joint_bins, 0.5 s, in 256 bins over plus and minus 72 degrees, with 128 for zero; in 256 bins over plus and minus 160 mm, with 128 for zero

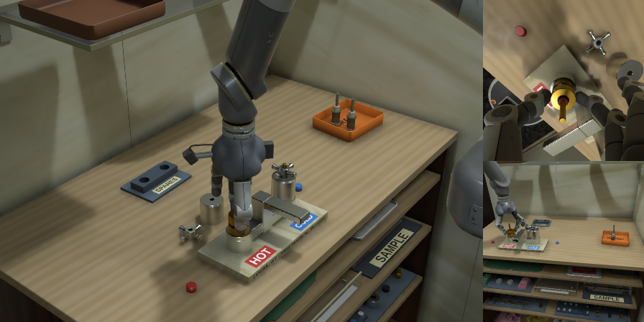R joints -22 55 -19 104 27 32 13, 584 59 100, 0 0 -100, 73 -68 0, 37, tips 0 -32 176, 30 94 176, 0 28 178, -30 96 176. Torso joints 909. Camera -88 923 860, 53 -68 -51, -79 -61 0

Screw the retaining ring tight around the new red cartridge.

143 125 146 128 100 121 76 76 128 124 128 128 133 126 128 133 129 128 133 125 128
